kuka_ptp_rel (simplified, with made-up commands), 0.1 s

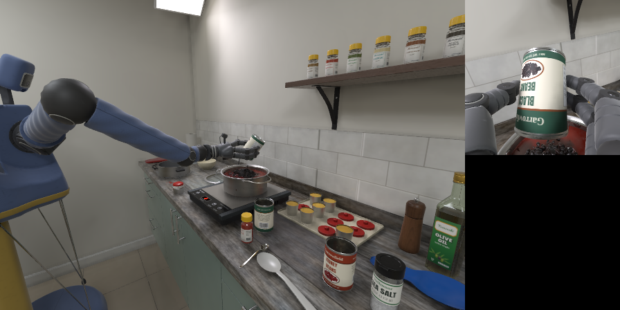R joints 41 111 -72 107 28 -45 -157, 610 -1022 281, 72 -70 4, -67 -70 -26, 64, tips 0 -43 176, 15 44 178, -15 42 178. Torso joints 662. Base. Camera -325 -1437 468, 85 48 -22, 49 -87 -3

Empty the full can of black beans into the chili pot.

PTP_REL {A1 0.59, A2 0.66, A3 0.96, A4 0.42, A5 -1.91, A6 0.04, A7 0.68}
GRIP(49.1)
